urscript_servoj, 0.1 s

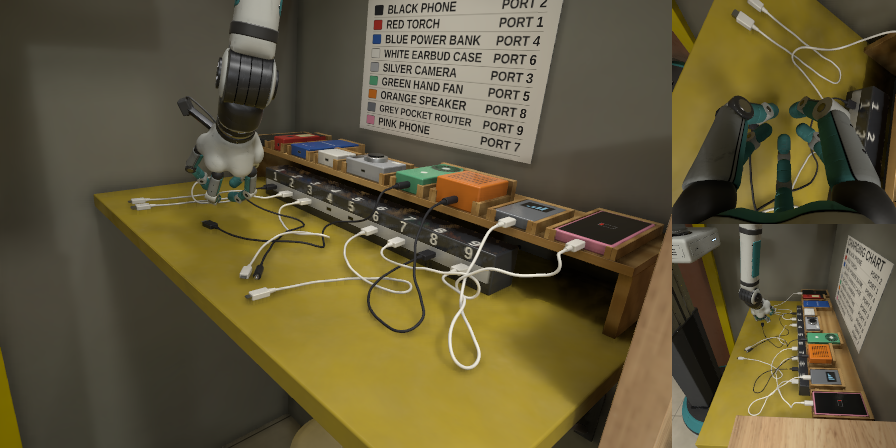R joints 18 67 122 -84 -40 93, 397 58 73, 15 63 -77, 88 -44 -19, 33, tips 0 -24 146, 23 -8 147, 14 20 146, -14 20 146, -23 -7 147. Torso joints 964. Base. Camera 27 -681 300, 62 71 -34, 77 -64 5
servoj([0.3226, 1.1736, 2.1291, -1.4670, -0.6996, 1.6217])
rq_move(202)
set_thumb([0.000, -0.024, 0.146])
set_index([0.023, -0.008, 0.147])
set_middle([0.014, 0.020, 0.146])
set_ring([-0.014, 0.020, 0.146])
set_little([-0.023, -0.007, 0.147])
set_torso([0.964])
set_base([0.000, 0.000, 0.0000])

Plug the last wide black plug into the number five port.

servoj([0.3428, 1.1964, 2.0640, -1.7018, -0.6756, 1.6978])
rq_move(203)
set_index([0.023, -0.008, 0.146])
set_base([0.000, 0.000, 0.0001])
